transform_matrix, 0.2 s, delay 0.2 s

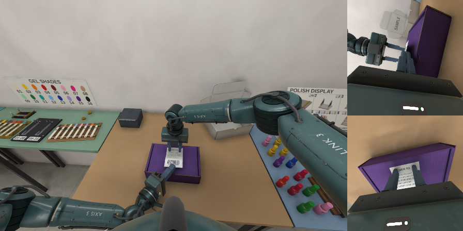R 500 -7 904, -2 0 -100, -8 -100 0, 36. L 402 6 910, 81 -58 -6, -9 -1 -100, 0. Base. Head 0 40. Camera 113 0 1434, 77 0 -64, 0 -100 0
right matrix: 0.997 -0.080 -0.019 0.500 -0.080 -0.997 0.002 -0.007 -0.019 0.000 -1.000 0.904; gripper: 0.036
left matrix: -0.577 -0.087 0.812 0.402 -0.815 -0.012 -0.580 0.006 0.060 -0.996 -0.064 0.910; gripper: 0.000
base: 0.000 0.000 0.000
head: -0.002 0.699

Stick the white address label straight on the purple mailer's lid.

right matrix: 0.997 -0.080 -0.022 0.500 -0.080 -0.997 0.003 -0.007 -0.022 -0.001 -1.000 0.898
left matrix: -0.577 -0.088 0.812 0.401 -0.814 -0.019 -0.580 0.006 0.067 -0.996 -0.060 0.911; gripper: 0.013
